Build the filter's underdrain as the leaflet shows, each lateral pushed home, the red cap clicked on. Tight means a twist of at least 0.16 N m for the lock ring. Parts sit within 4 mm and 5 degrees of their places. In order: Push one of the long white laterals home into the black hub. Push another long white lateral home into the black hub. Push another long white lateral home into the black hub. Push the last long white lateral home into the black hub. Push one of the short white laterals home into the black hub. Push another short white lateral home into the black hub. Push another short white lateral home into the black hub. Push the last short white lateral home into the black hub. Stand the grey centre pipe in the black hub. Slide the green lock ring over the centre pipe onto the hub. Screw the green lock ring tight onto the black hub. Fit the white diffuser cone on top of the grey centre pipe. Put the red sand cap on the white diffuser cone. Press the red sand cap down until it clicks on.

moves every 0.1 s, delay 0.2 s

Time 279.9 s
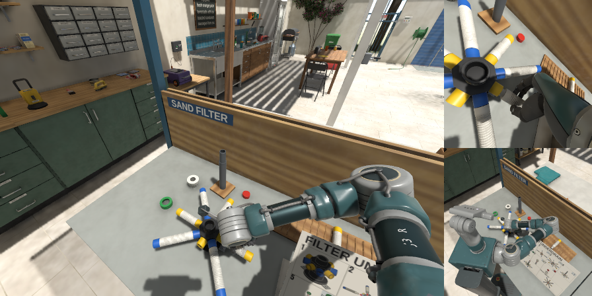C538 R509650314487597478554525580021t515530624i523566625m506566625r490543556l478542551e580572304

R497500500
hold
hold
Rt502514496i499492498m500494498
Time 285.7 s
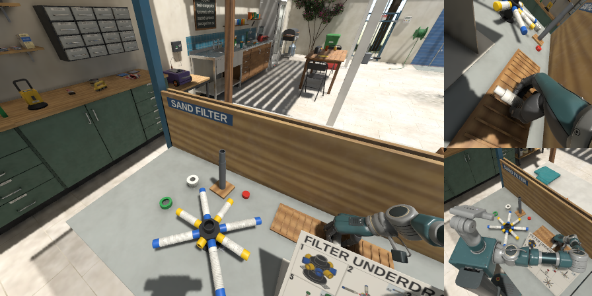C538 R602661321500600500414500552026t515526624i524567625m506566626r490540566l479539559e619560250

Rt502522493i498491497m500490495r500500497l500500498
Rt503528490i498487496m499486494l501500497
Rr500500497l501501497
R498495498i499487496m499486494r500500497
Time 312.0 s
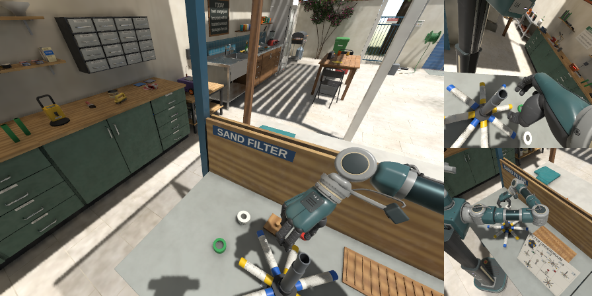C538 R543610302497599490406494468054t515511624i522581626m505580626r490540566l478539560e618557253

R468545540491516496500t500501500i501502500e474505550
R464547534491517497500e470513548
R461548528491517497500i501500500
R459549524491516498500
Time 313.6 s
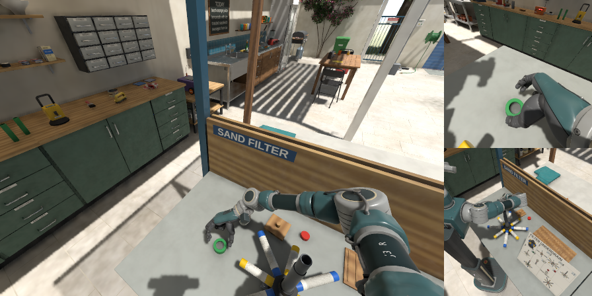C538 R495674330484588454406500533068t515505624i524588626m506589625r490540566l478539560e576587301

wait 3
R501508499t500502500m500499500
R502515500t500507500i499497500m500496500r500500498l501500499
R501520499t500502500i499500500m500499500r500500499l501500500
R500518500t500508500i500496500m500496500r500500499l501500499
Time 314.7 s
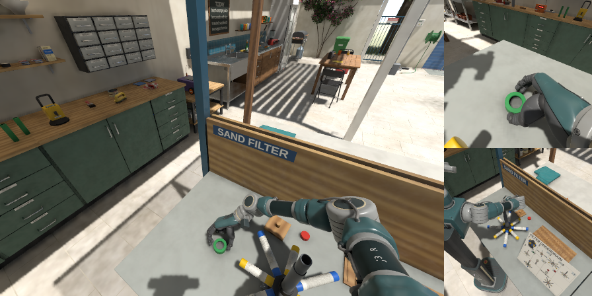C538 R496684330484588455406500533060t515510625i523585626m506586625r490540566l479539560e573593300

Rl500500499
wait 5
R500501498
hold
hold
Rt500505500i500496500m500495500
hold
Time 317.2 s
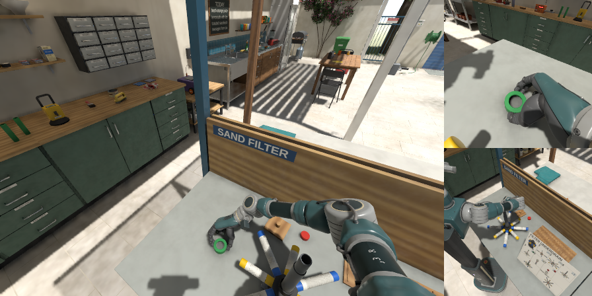C538 R496685330484588455406500533048t515514624i524577625m506577625r490540565l479539558e572594300

R499473499r500500497l500500498e511480504
R499457499r500500497l500500498e516471505
R499446499e519464504
R499442499r500501497l500501498e519464502
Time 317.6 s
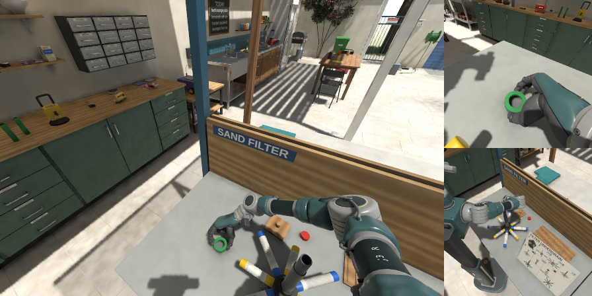C538 R496680330484588455406500533048t515514624i524577625m507577625r490540561l479539555e574590300

R499447499e516466501
R499456499
R499468499r500501499l500501499
R499480498
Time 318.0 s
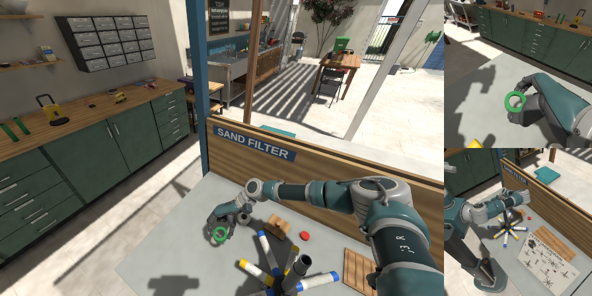C538 R496658330484588455406500533048t515514624i524577625m507577625r490541558l479540553e582576302

R499490499
R499496499r499501499l500501499
hold
hold
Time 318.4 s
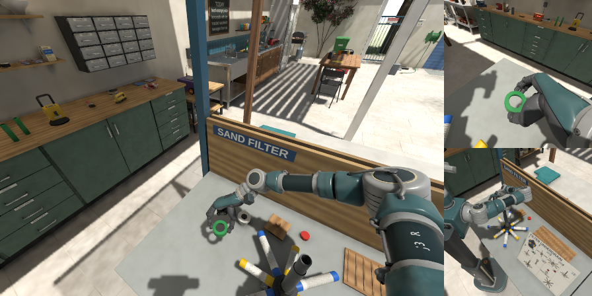C538 R496649330484588455406500533048t515514624i524577625m507577625r490541557l478541552e584570301

hold
Re496493504
Re492484508
Re492479508
Re491482508
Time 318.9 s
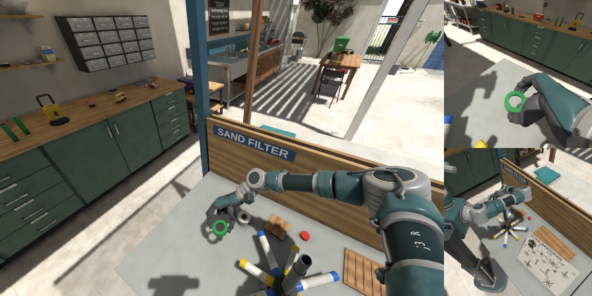C538 R496649330484588455406500533048t515514624i524577625m507577625r490542556l478542551e584569302

Re491481507
Re490483507
hold
hold
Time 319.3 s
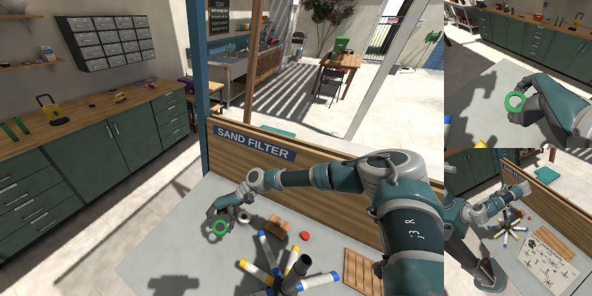C538 R496649330484588455406500533048t515514624i524577625m507577625r490542556l478542551e580561305

hold
R500499498
R502496495500495500500
R504490491500489500500e503502498
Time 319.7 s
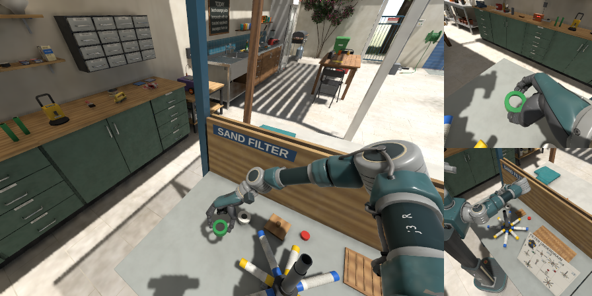C538 R496648330484588455406500533048t515514624i524577625m507577625r490542556l478542551e579558306

R509482485500479500500e506504496
R515474478500469500500e506508496
R520467471500460500500e503506498
R523462467500453500500
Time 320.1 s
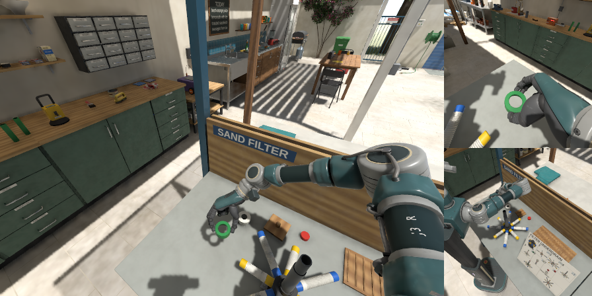C538 R500644326494588453401500513048t515514624i524577625m507577625r490542556l478542551e580559305

R524459463500450500500
R524457462500449500500
R525458461500448500500e490473505
R526458461499448499500e488471505
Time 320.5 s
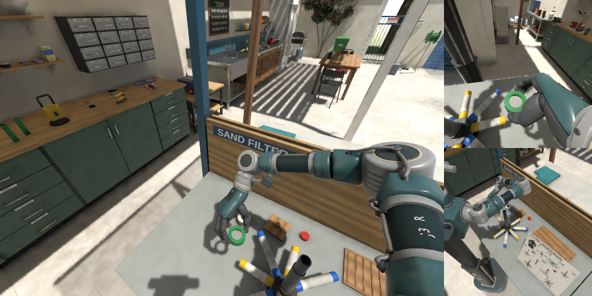C538 R510629313523588459413500451048t515514624i524577625m507577625r490542556l478542551e580558305

R527459460499448499500e491469502
R527460460499449499500e492470500
R527464461499451499500e495471498
R525468464499454499500e496478498
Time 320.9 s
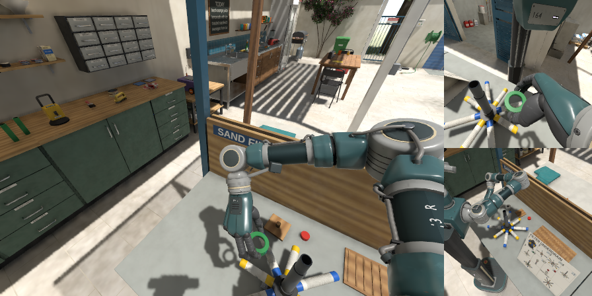C538 R522612299544588485466500406048t515514624i524577625m507577625r490542556l478542551e577546306

R522476469499460499500e497482498
R518484474499468499500e496481498
R513494481499477500500e494480497
R508501487499486500500e495487498
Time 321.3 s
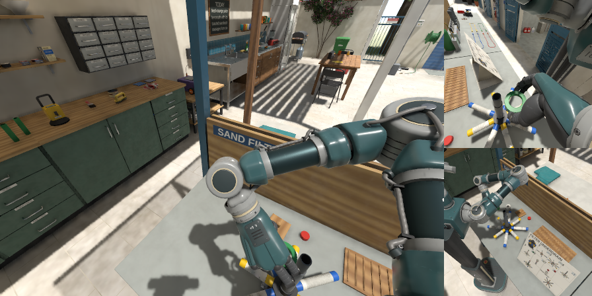C538 R531601287546588513526501403048t515514624i524577625m507577625r490542556l478542551e575537306

R503503493500493499500e497498501
R500502496e500501501
hold
R499500498499500500500
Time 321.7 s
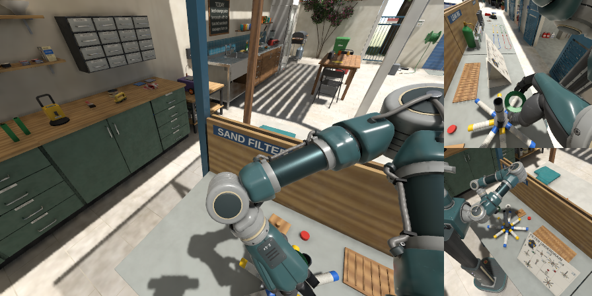C538 R534601283543588521543500410048t515514624i524577625m507577625r490542556l478542551e573532306

hold
hold
hold
R507502502
R515505507
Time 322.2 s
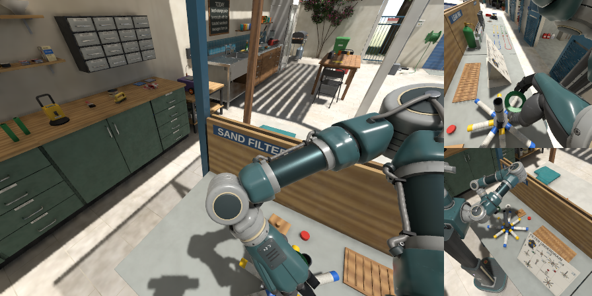C538 R534601283543588520543500410048t515514624i524577625m507577625r490542556l478542551e573532306

R523508510
R524510512500500499500
R518512509
R510515505e508508497
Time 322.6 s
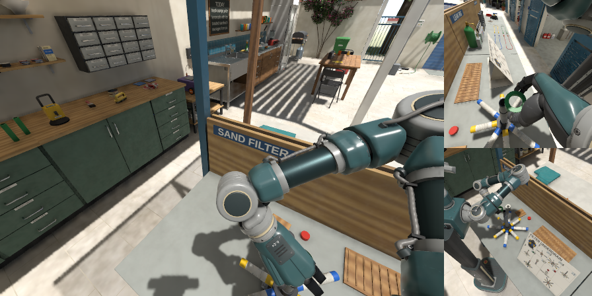C538 R540603286543588520543499410048t515514624i524577625m507577625r490542556l478542551e579534303

R502521501e502510502
R499527499500500500500e498514505
R499528498
R499525498
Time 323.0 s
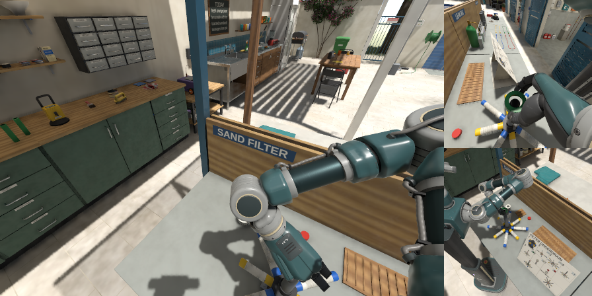C538 R545610289544588520543499410048t515514624i524577625m507577625r490542556l478542551e583538301

R499522498
R499521498
R499527498
R498537498e492522507
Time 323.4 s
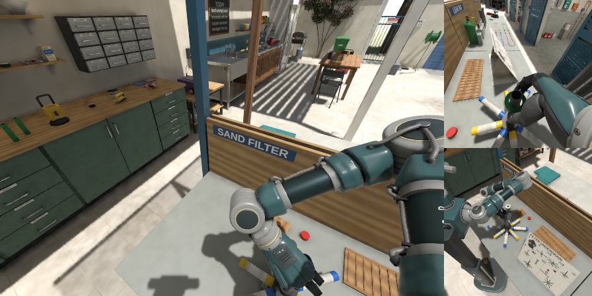C538 R546620289544588519543499410048t515514624i524577625m507577625r490542556l478542551e581544304

R498546498e490527508
R499550498
R499549498
R499545498
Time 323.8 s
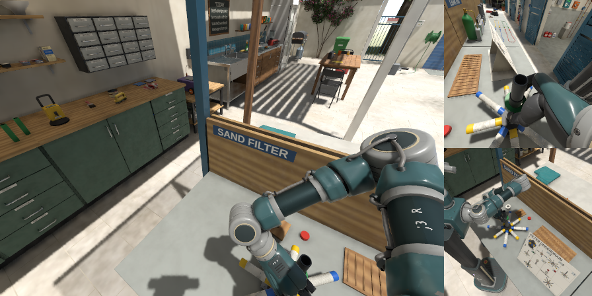C538 R546635289544588519543498410048t515514624i524577625m507577625r490542556l478542551e578553307

R499535498e498530498
R499525498m500493499r500501499e502524496
R499515498
R498509498
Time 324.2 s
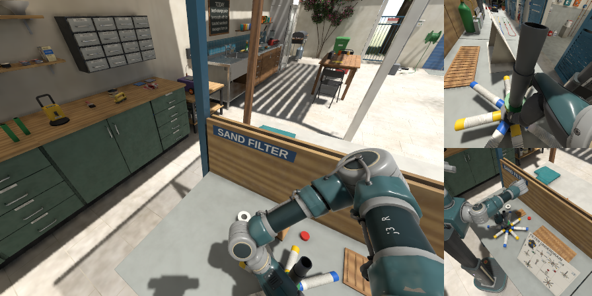C538 R546653288544587519543498410048t515514624i524577625m507577625r490542556l478542551e574566308

R498505498
hold
R499501498
hold
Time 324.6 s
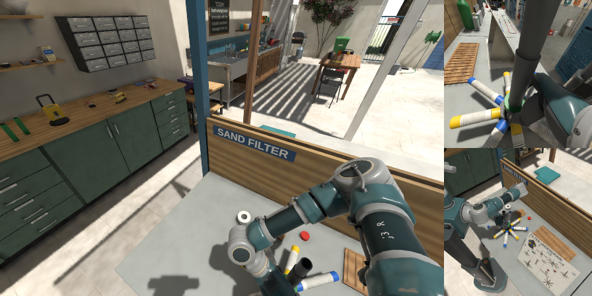C538 R545658288544588520543499410048t517514624i524577625m507576625r490543556l478542551e574570308

hold
R499499497t498516498m500495499
hold
hold
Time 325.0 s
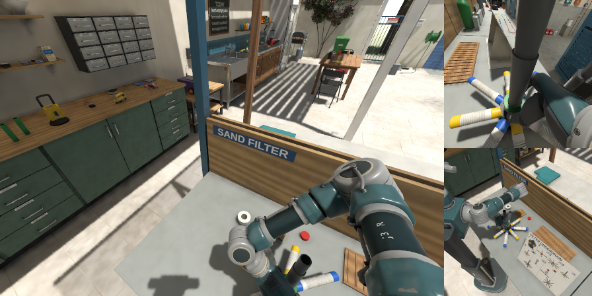C538 R545659288544588520543499410048t517513624i524576625m507576625r490543556l478542551e574571307

hold
hold
hold
hold
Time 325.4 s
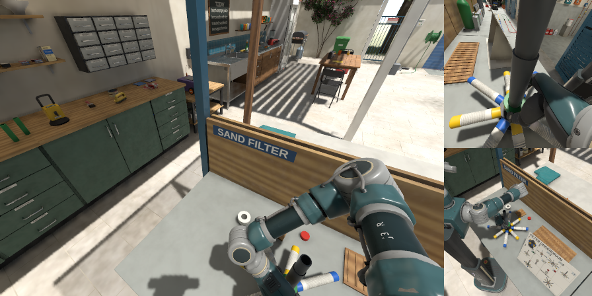C538 R546659288544588520543499410048t516513624i524576625m507576625r490543556l478542551e574571307

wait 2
Rt497516498
hold
R498500498499505500500
R498501499499517500500
R497501500500531500500
R497501502500545500500
R498501503500554500500e535499478
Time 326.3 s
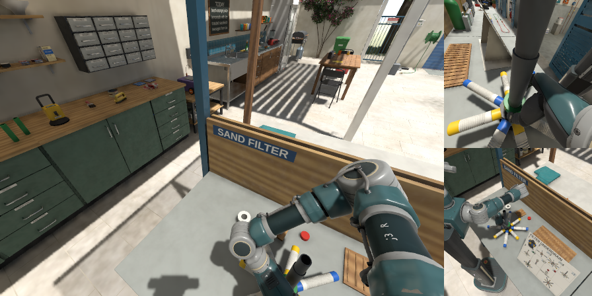C538 R546659288546588513529499404048t516513624i524576625m507576625r490543556l478542551e575571307

R499501503500557500500
R500500503500558500500
R501501502499558500500e542497463
R502501502499558500500
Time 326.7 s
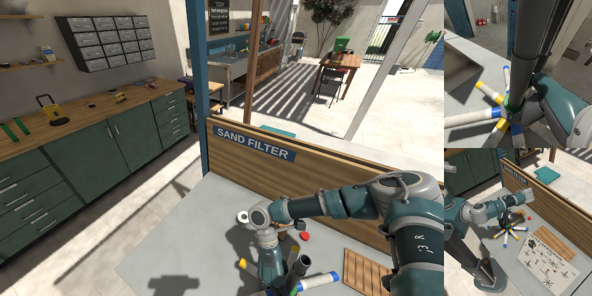C538 R545659289544588480459499409048t515513624i524576625m507576625r490543556l478542551e588571298

R502500502500558500500
R503500501500558500500
R503500499500558501500e535489445
R504500499500558501500
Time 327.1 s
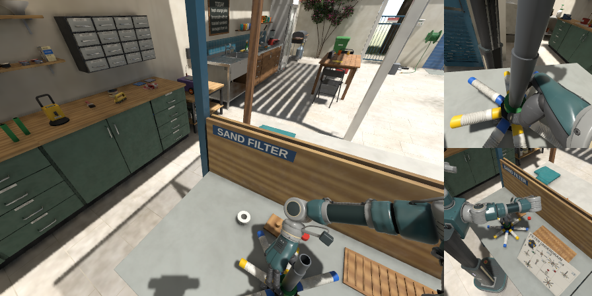C538 R545659290516588455406499466048t514513624i524575625m507576625r490543556l478542551e604569282

R503500498500558500500
R503500497500553500500
R502500497500544500500t502517498
R501500497500531500500
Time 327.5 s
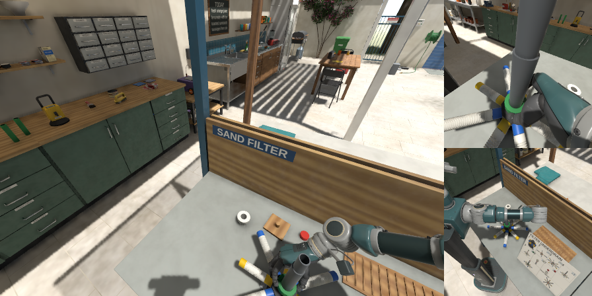C538 R546659290479588457410499543048t513513624i524576625m507576625r490543556l478542551e616564259

R500500498500516500500
hold
Rt503515498m499493499
hold
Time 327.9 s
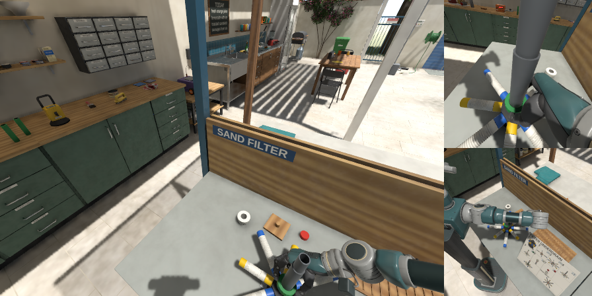C538 R546659290465588467430499572048t513514624i524576625m507577625r490543556l478542551e619560248

Rt502513498i499494499m500494499
R498500498500502501500t500505500i500498500m500498500
R498500498500503501500t499500500i500501500m501500500
R498500498500501500500t500499500i500501500m500501500
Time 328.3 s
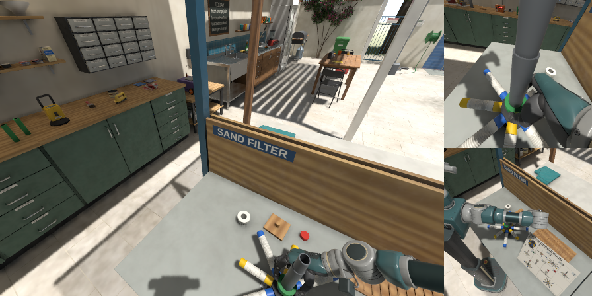C538 R546659290465588468430499572048t514514624i524577625m507577625r490543556l478542551e619560247

R498499499500497500500t500498500i500502500m500502500
R497499500500487500500t500497500i500502500m500502500
R496499501500476500500t500495500i500506500m500506500r500500501l500500501
R495499501500463500500t501497500r500499504l501498504
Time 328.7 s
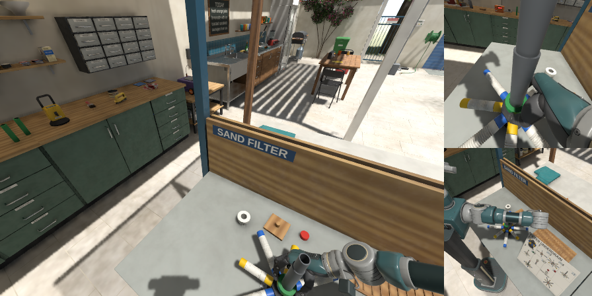C538 R546659290465588467430499571052t513512624i524579626m507580626r490543556l478542551e619560247

R495499501500452500500i500504500r501497505l500499503e484513548
R495499500500446500500t501500500r500498506l500499504
R495498500501444499500t501500500r500500504l500500503
R494499498500444500500r500500504l500500503
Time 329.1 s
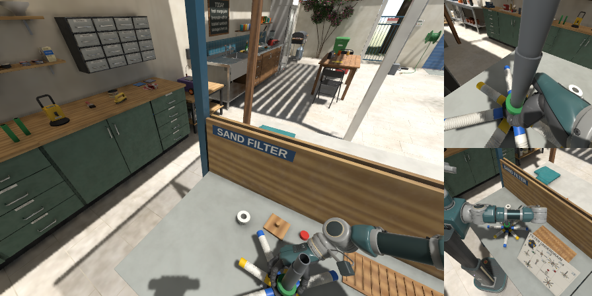C538 R546659290487588454403498523061t514509624i524584626m507585626r490541560l478541554e616565260

R494499496500444500500m499500500r500500502e464509553
R495499496500444500500r500500502l500500502e461505550
R496499495501444500500r500500502l501499502e461502544
R496499494501444500500e461504538
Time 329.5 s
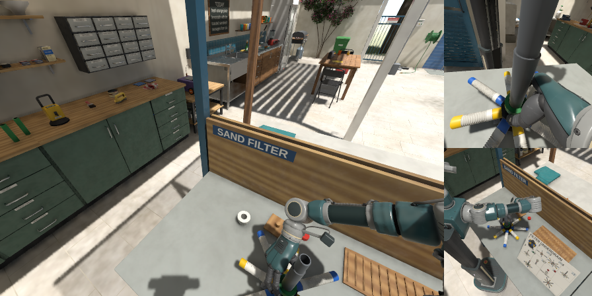C538 R545659289524588459414499448061t515508624i524585626m506585626r490540564l478541557e604569281

R497499493501444500500l501499501e461504533
R498500493500445499500e462503529
R499499494500446500500e463501525
R500499495500454500500e470499519
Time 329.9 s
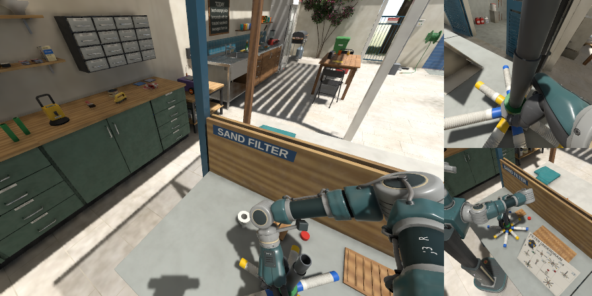C538 R546659289546588488476500403061t515508624i524585626m506585626r490540566l479539559e589571297

R500499495500465500500
R500500497500480500500
R499500498500492500500
hold
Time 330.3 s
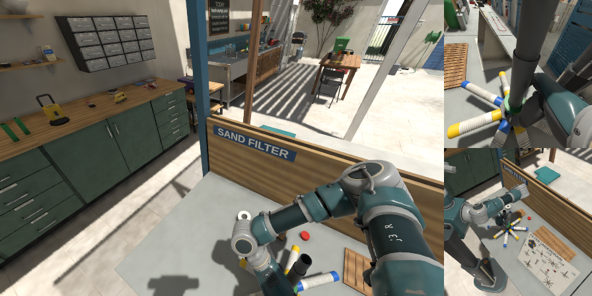C538 R546659289545588516535500406061t515508624i524585626m506585626r490540566l479539559e577571306

hold
R499500499500498500500t500506500i500495500m500495500
R499499498500495500500
R500499498500494500500i500495500m500495500
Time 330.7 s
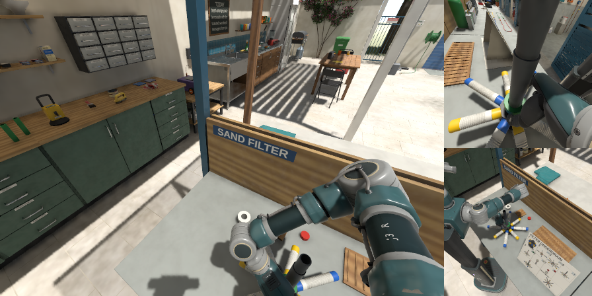C538 R546659289544588518538500407061t515509624i524584626m506585626r490540566l479539559e576571307

R500499498500495500500t500499500i500495500m500495500
Rt500499500i500495500m500495500
R499500498501502500500i500494500m500495500
R498500500501514499500i500499500m500494500
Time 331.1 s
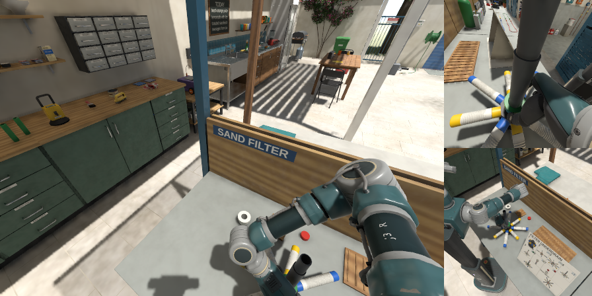C538 R546659289542588521545500411051t515511624i524578626m506578626r490540566l479539559e575571307

R498500502500526499500t500505500i500498499m500498499
R498500504500540500500t501511499i499496499m500497498r500500498l500500498
R499500505500550500500t502516499i499493499m500494498r500500497e533498480
R500500504500556500500i499492499m500493498r500500497l501500497e537497475
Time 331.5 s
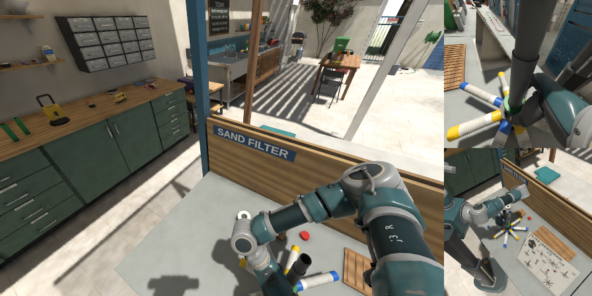C538 R546659289547588510522500402049t514511624i524576625m506576626r490540566l479539559e577571306

R501500504500557500500t502515499i499491499m500491498r500500497e539498470
R502500503500557500500r500500497l501501498e542497464
R503500503500557500500r500500497l500500498
R504500502500558500500r500500497l500500498
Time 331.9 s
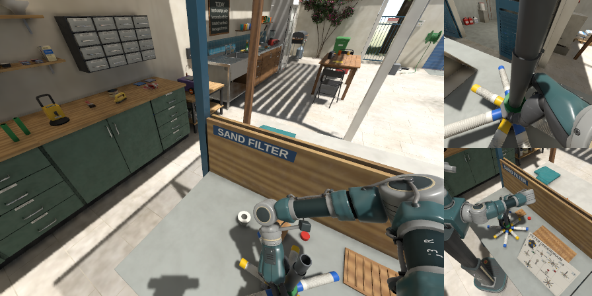C538 R546659289541588475448500415047t514514624i524576625m506576625r490540562l479539556e591571296

R505500501500558499500e539492450
R505500500500557499500r500501497l500501498e536488447
R505500498500557500500e533487442
R505500497500557500500e529486439
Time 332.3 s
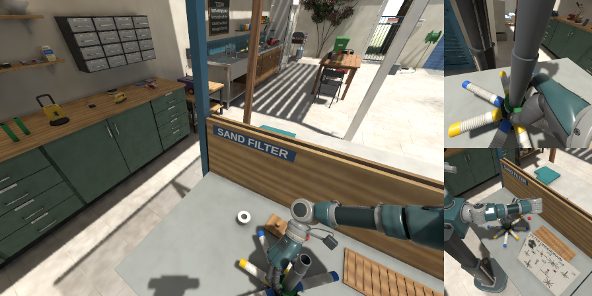C538 R546659290511588453403500478047t514514625i524576626m506576625r490540559l479540554e607569278

R505500496500556500500r499501498l500501498e522485443
R504500495500548500500
R503500495500536500500
R501500496500520499500t503514498i499490498r500502499
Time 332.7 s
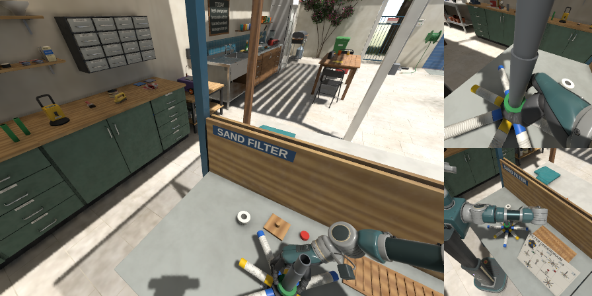C538 R546659290475588459415500552047t514514625i524576626m506576625r490541557l478541551e617563256

R500500496500508499500
hold
hold
R499499496500501500500t501510499i499492499m500493498
